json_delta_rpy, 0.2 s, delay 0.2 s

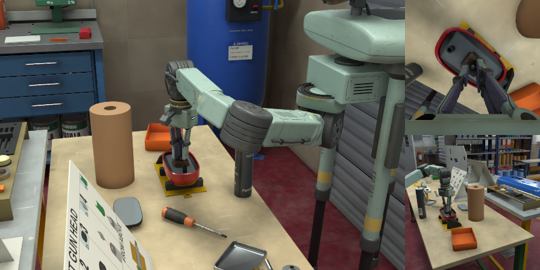R 583 -154 97, 0 0 -100, 64 -77 0, 15. Base. Camera 829 1077 690, -22 -89 -39, -97 24 1

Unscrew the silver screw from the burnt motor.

{"arm": {"position": {"x": -0.3, "y": 2.1, "z": -0.7}, "rotation": {"roll": -0.1, "pitch": 0.0, "yaw": -23.7}}}
